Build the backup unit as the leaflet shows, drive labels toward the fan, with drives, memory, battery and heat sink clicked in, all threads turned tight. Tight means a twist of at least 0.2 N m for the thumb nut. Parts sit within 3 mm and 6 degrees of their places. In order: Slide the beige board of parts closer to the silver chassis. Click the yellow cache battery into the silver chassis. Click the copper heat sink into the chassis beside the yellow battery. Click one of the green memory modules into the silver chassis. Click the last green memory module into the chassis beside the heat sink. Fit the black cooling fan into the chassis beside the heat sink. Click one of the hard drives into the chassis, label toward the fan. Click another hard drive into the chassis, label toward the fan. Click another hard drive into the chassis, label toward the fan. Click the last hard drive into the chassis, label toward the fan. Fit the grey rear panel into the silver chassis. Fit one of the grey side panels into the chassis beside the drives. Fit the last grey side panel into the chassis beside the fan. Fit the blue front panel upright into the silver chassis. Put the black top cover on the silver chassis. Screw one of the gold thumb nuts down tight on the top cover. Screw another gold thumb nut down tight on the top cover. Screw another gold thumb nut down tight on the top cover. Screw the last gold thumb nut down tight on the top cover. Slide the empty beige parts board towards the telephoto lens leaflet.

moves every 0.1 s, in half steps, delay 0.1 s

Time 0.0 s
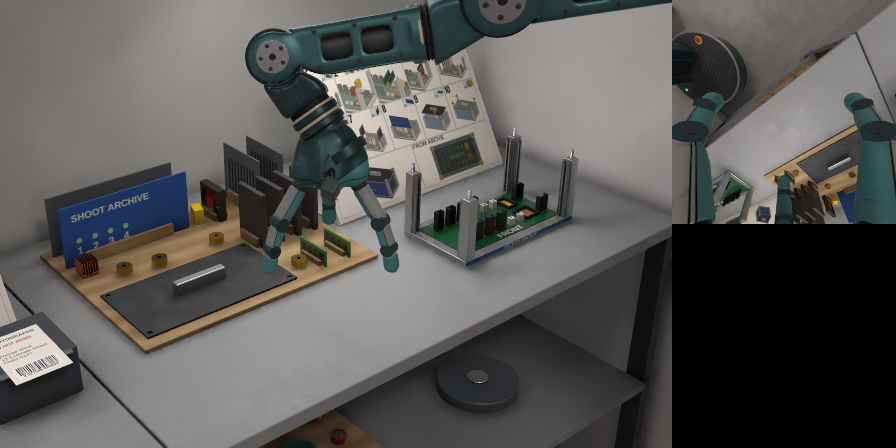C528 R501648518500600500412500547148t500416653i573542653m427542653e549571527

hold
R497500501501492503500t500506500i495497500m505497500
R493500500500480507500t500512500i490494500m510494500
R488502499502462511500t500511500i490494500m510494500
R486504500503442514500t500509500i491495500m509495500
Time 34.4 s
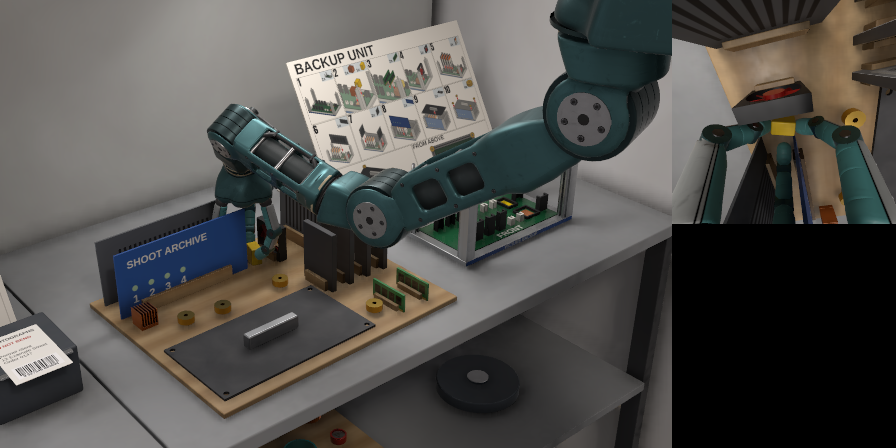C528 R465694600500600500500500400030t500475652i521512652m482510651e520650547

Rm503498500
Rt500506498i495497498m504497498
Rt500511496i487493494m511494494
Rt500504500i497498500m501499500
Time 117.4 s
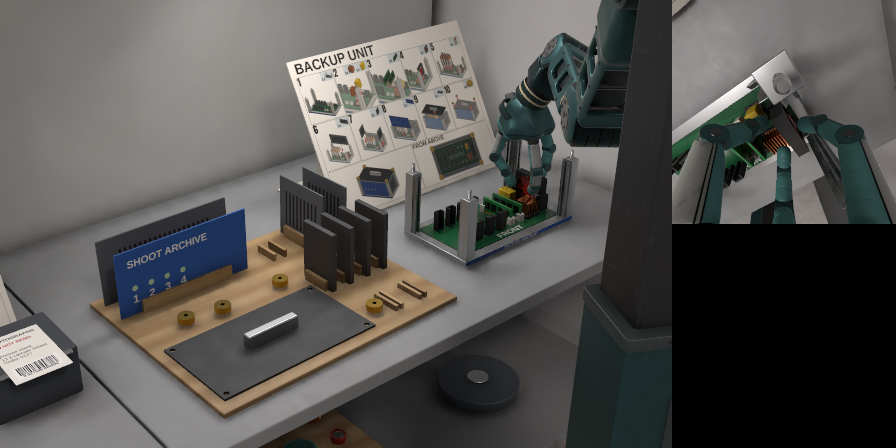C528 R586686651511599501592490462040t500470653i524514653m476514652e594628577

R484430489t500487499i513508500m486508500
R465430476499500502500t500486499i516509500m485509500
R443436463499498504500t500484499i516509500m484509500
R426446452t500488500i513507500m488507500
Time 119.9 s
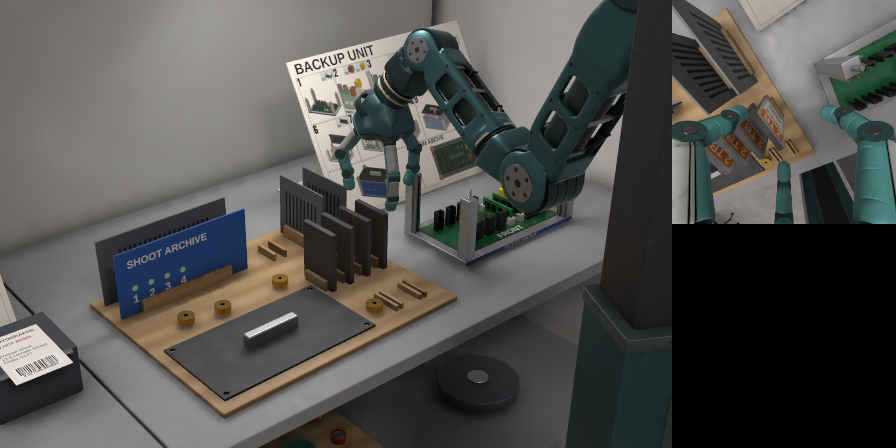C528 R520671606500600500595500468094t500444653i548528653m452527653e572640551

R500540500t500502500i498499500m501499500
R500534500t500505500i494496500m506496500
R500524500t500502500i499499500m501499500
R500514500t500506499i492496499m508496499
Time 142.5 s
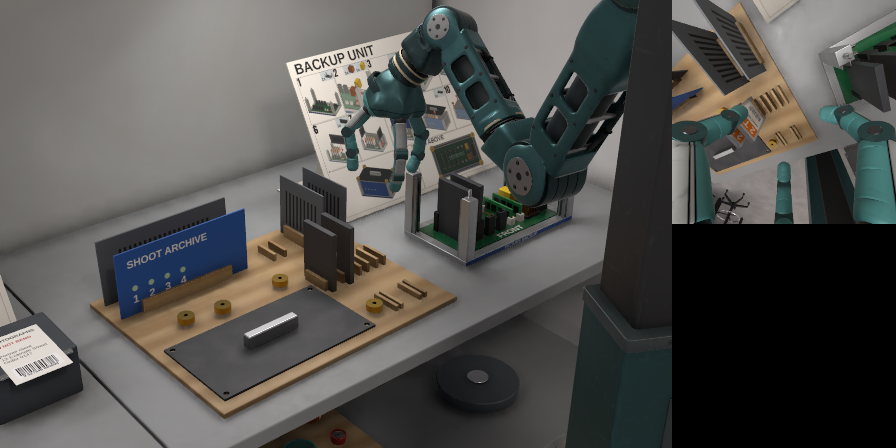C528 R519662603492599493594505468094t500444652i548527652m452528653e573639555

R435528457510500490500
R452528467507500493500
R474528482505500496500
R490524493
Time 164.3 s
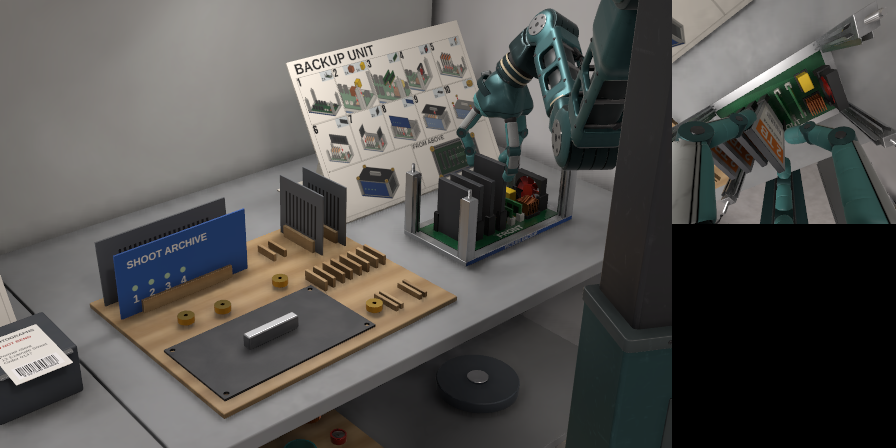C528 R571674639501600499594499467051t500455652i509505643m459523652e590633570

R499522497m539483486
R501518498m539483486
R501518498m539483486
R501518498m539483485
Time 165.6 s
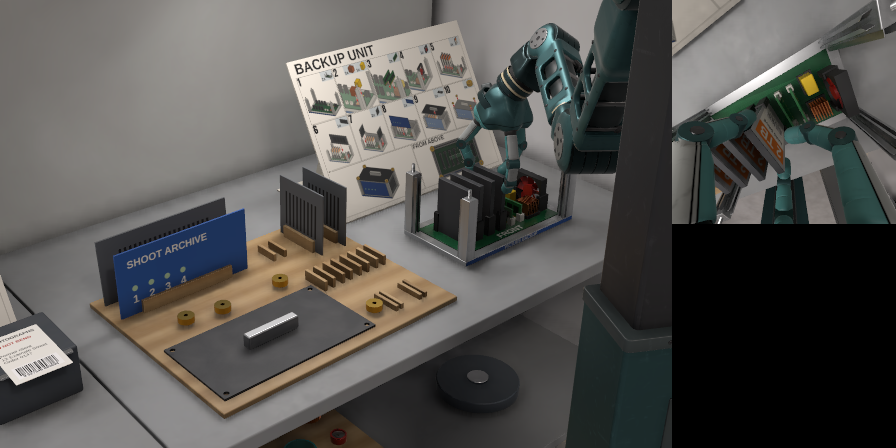C528 R571679638499600499594501467052t500455652i509505643m459524652e591634568

Rt500499500i501501500m499500500
Rt500498500i502501501m499500500
Rt500498500i503502501m499501500
Rt500495500i509505503m496502500
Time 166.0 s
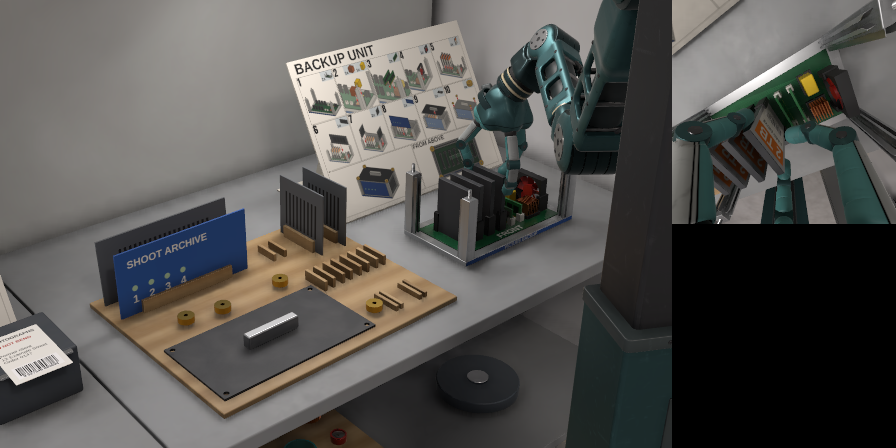C528 R571679638499600499594501467056t500452652i510506643m457525652e591634568

Rt500489500i523513507m491505500
Rt500492500i529517508
Rt500497500i526515506m496502500
Rt500502500i517510503m501499500
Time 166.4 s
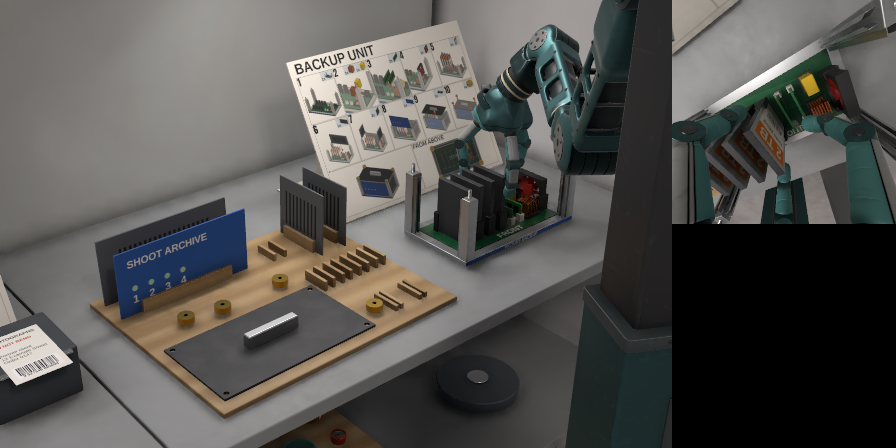C528 R571680638499600500594501467089t500443652i537521652m449529653e591634568

Rt500504500m503498500
R500496500i504503500m504498500
R500484500
R500470500
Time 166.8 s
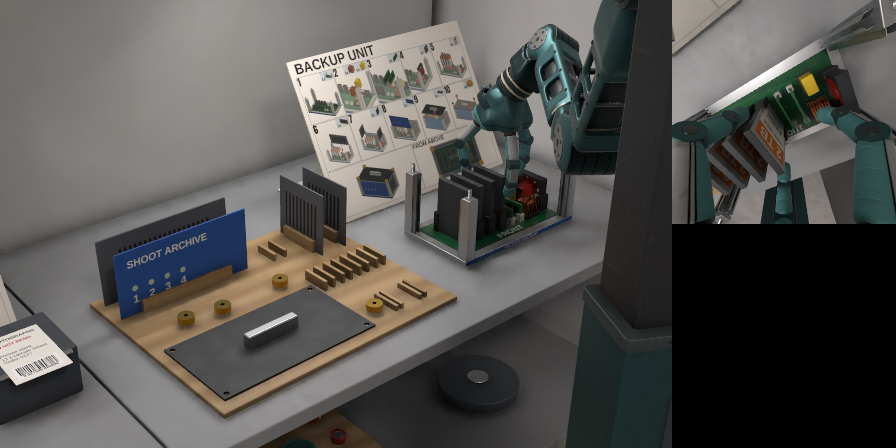C528 R571679638499600499594501467091t500446652i545526653m452528653e591634568

R496458499
R489452495500498500500t500503500i497499500m502499500
R469454488499496502500t500508500i492496500m507496500
R448458481499494502500t500512500i489494500m510494500
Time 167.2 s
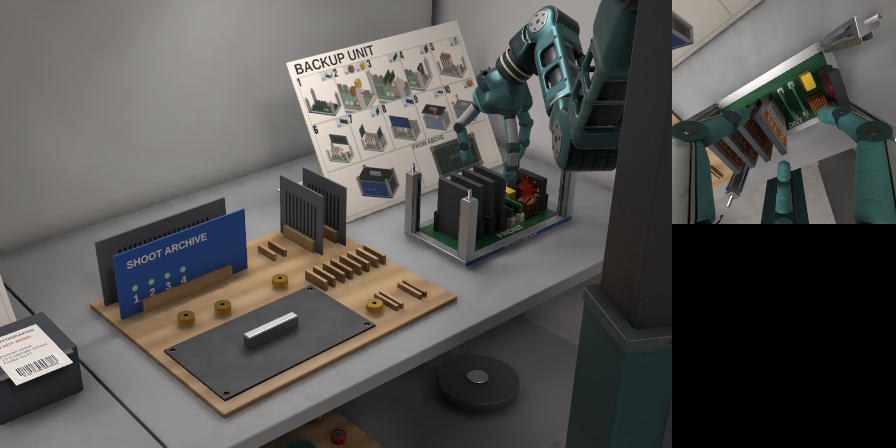C528 R570670638499600500595501467088t500448652i545526652m454527653e590634569

R424456472501492503500t500512500i490494500m510494500
R411454468499490504500t500512500i490494500m511494500
R403456465499490504500t500512500i490494500m511494500
R403458465499490504500t500512500i490494500m511494500
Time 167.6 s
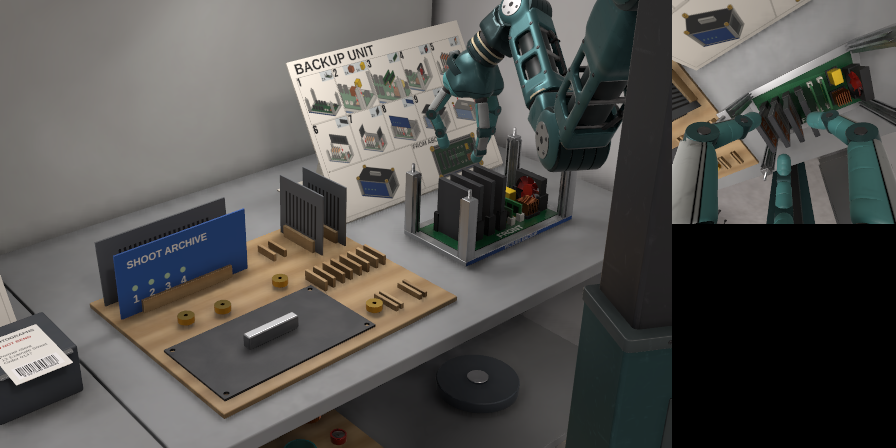C528 R554661632497600500596503473060t500463652i533519652m466520653e585633569

R401460464499488504500t500512500i490494500m511494500
R401462464500488507500t500510500i490494500m511494500
R401462464500490507500t500507497i490494496m510494496
R401464464499490504500t500501500i499499500m502499500
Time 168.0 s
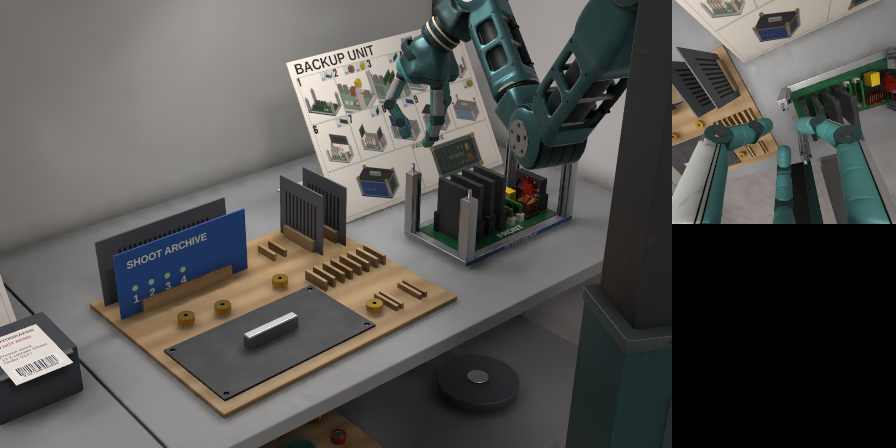C528 R531652623493600500598507482028t500478652i519511652m480511652e574631569

R400464465499488504500t500502500i497498499m504498499
R398466464501488506500t500512496i486492493m515491493
R400466462501490506500t500500501i500500501m500500501
R400466462501490506500t500504499i495497499m506497498
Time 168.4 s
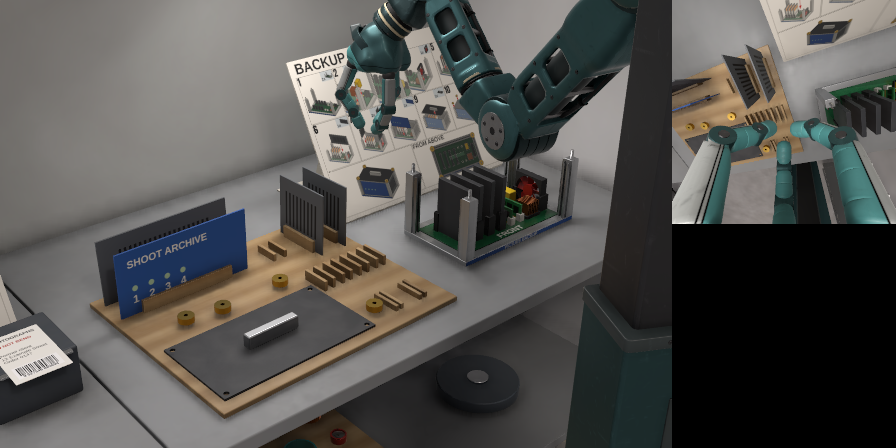C528 R511645616491600499599509490009t500485650i511506648m490506648e563628569

R400468462501488506500t500494503i508504505m492505504
R400470462501488506500i505503502
R398470461501488506500i505503502
R398472464501488506500
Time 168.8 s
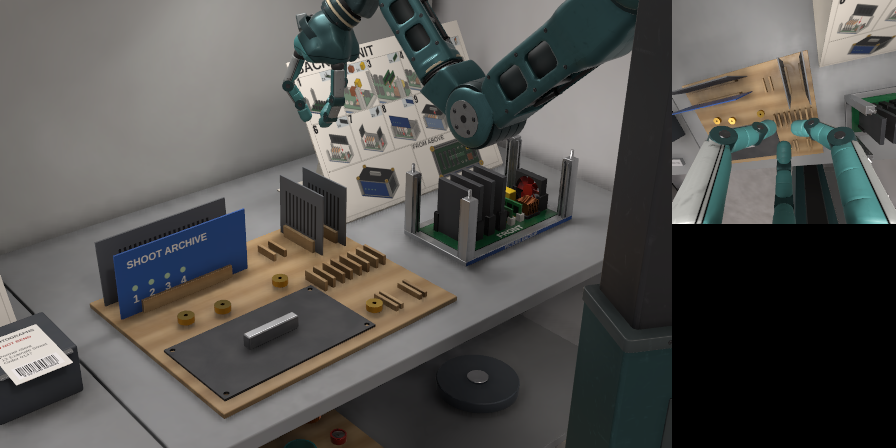C528 R492640609488599499599512497023t500480652i517510652m483510652e554623568

R398474464503490507500
R397474463503490507500
R398476461503488507500
R398478461503488507500
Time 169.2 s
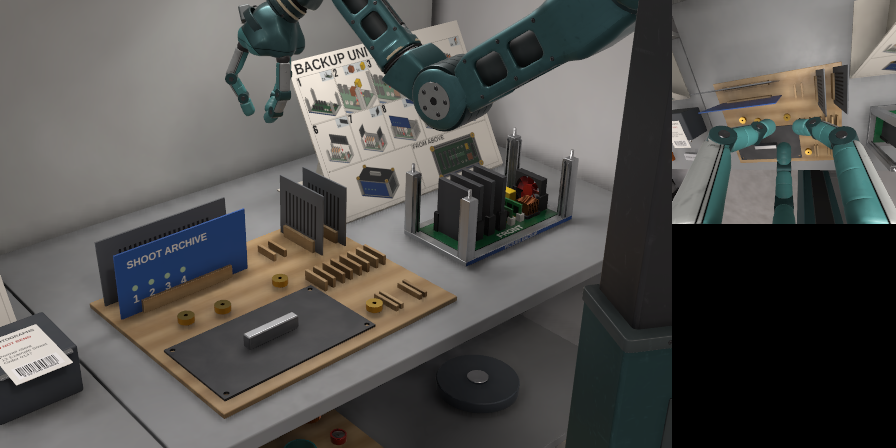C528 R471634601484599499599516505025t500479653i518510652m482510652e542616567

R396482460503488507500
R397486463503490507500
R401494464501490506500
R406502467503490507500
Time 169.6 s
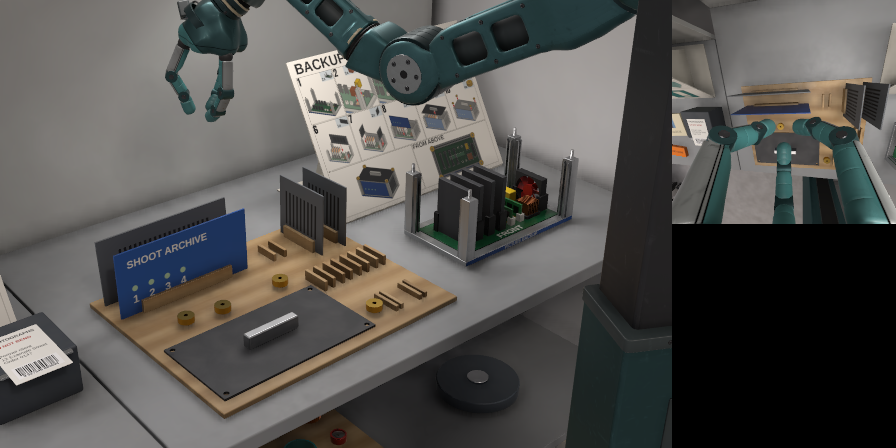C528 R450631593481598499597519513025t500479653i518510652m482510652e531605564

R422512473503492507500
R442522479501494506500
R465526488501496503500
R485524497
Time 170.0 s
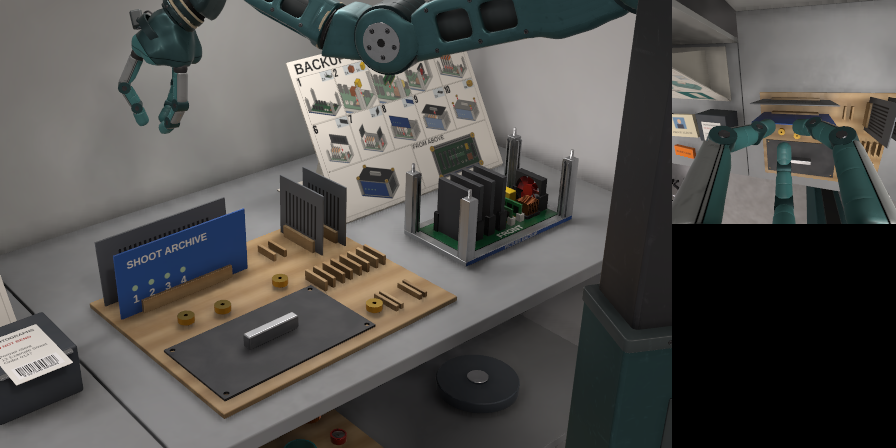C528 R435635587479598499596521519025t500479653i518510652m482510652e522592561

R496516499
hold
hold
hold
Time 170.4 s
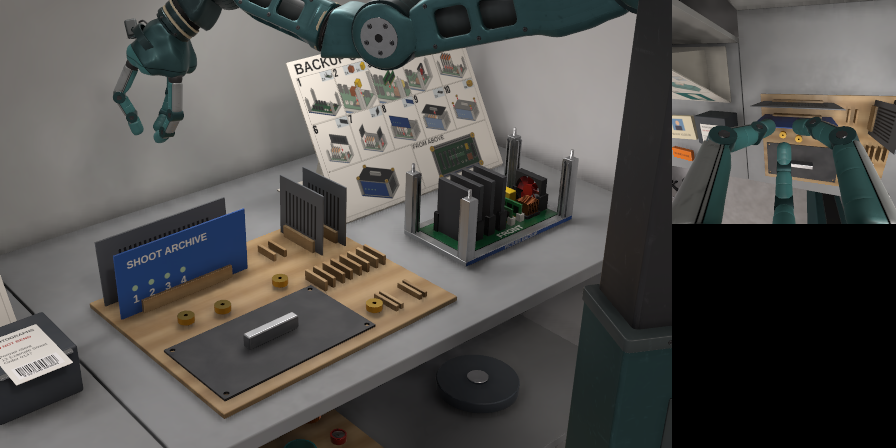C528 R434637587478598499596521519025t500479653i518510652m482510652e521592560

R502504501
R502514501e502516501
R502528501e500532500
R500542500e500546500
R500552500e500550500
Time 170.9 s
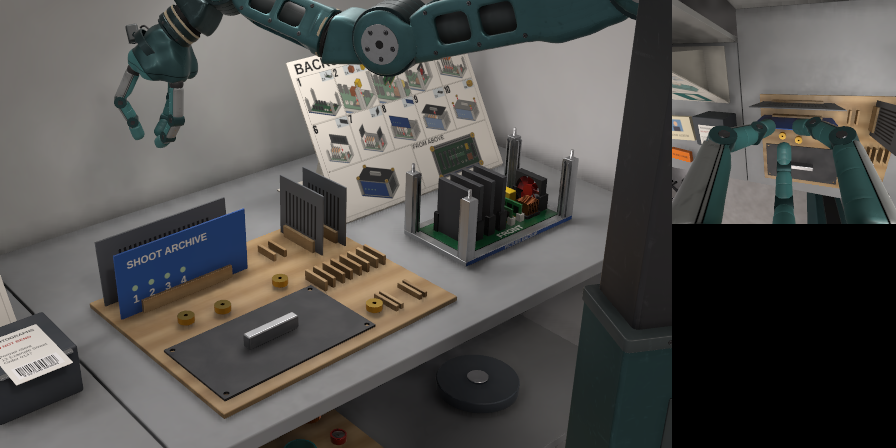C528 R434640587478598499596521519025t500479653i518510652m482510652e522595560

R500558500e501550498
R500554500e500548500
R500548500e500546500
R500546500e500546500
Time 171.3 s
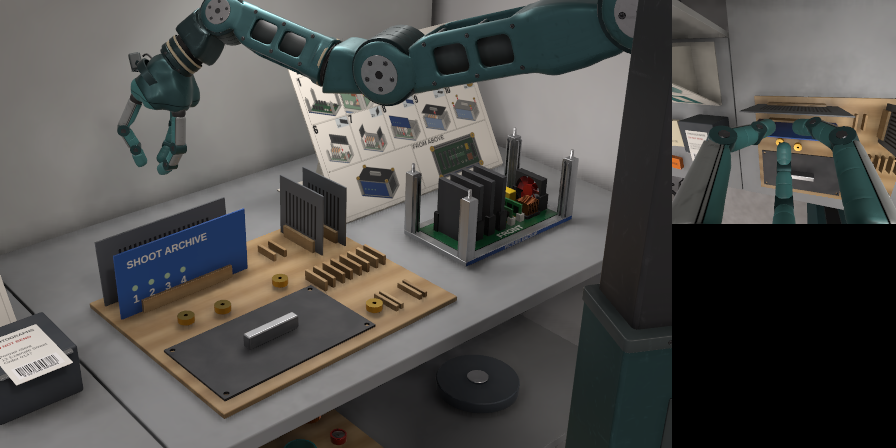C528 R434651587478598499596521519025t500479653i518510652m482510652e522605560

R500546500e500548500
R500548500e500548500
R500548500e500548500
R500544500e500548500
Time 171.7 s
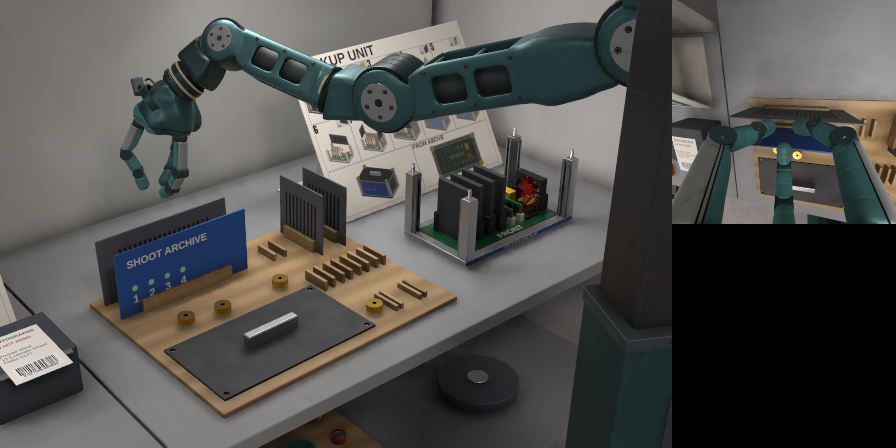C528 R434660587478598499596522519025t500479653i518510652m482510652e522615560

R500534500e500546500
R500520500e500530500
hold
hold
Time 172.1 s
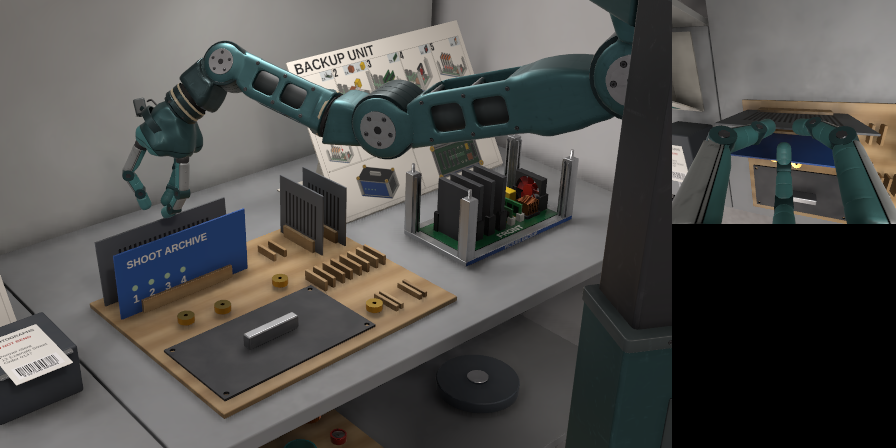C528 R434668587479598499596521519025t500479653i518510652m482510652e522624560

hold
hold
hold
R502512501
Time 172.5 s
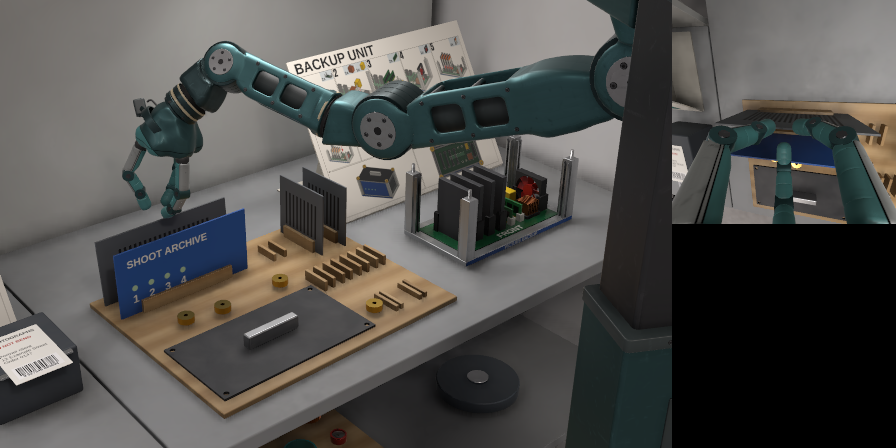C528 R434668587478598499596522519025t500479653i518510652m482510652e521623560

R502524501502500501500
R502534501
R502536501t500503500i498499500m502499500
R500532500t500505500i496498500m504498500
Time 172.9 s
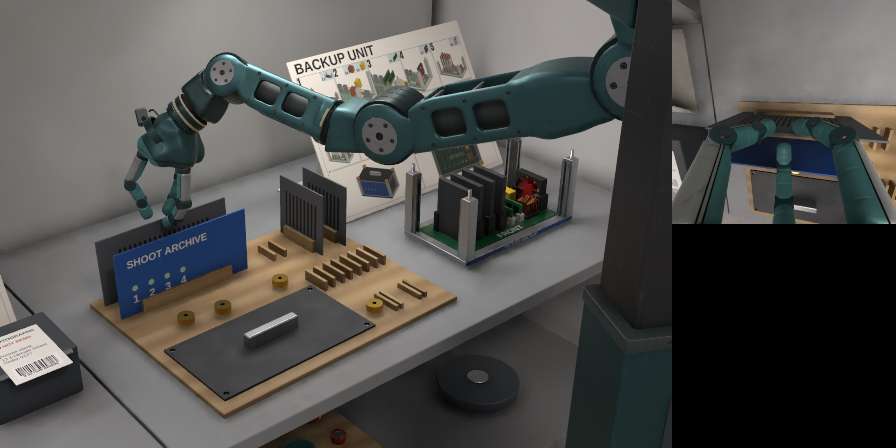C528 R434674587478598499596522519025t500480653i518510652m482510652e522625560

R500524500t500505500
R501512498t500501500i498499500m502499500
Rt500504498i494497498m505497498
Rt500501500i498499500m501499500
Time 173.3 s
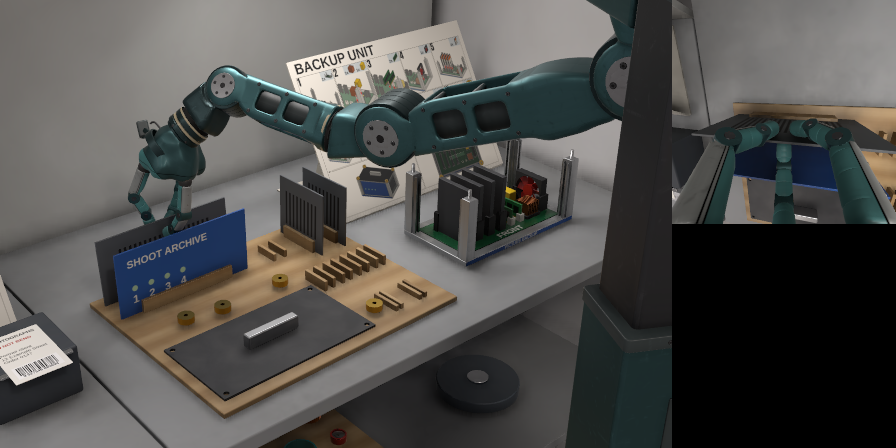C528 R434677587478598499596522519017t500484653i515508652m485509652e522626560

Rt500503498i496498498m504498498
Rt500507497i492495496m508495496
Rt500503501i497498501m503499501
Rm497502502
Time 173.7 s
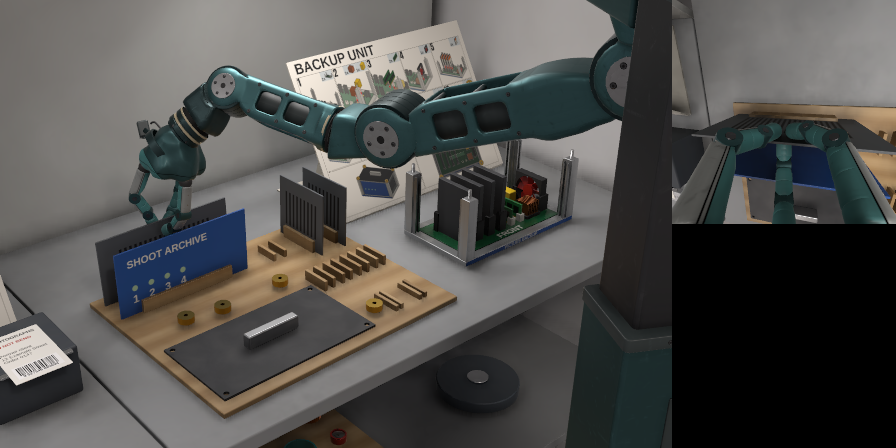C528 R434677587478598499596522519006t500489650i509505650m490506650e523626560

Rt500501502i499500502
R500502500t500504500i496498500
Rt500505500i495497500
Rt500505500
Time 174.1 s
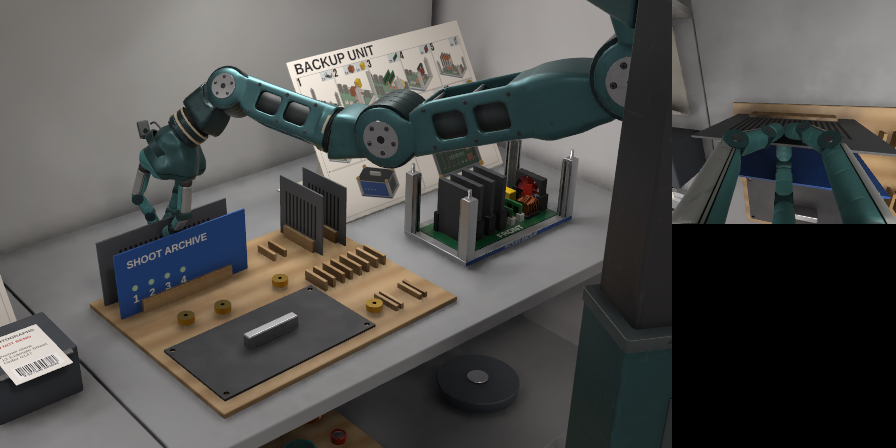C528 R435677587478598499596522519006t500491652i508504653m486508652e523626560

Rt500505497i494496496m507496497
Rt500511494i486492491m515491493
Rt500516490i479488485m521488488
hold
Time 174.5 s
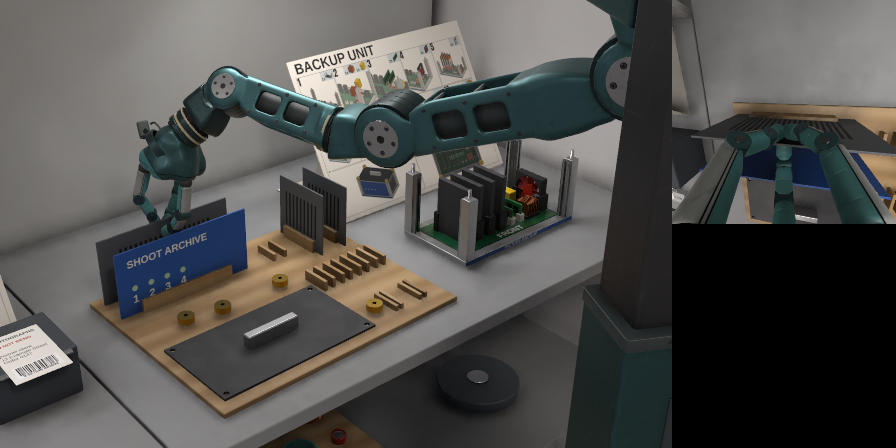C528 R434677587478598499596522519001t500493652i506503653m490506652e523626560

hold
R500496500i481489486
R500486500e499484502
R500470500e499468502
R500454500e501454503
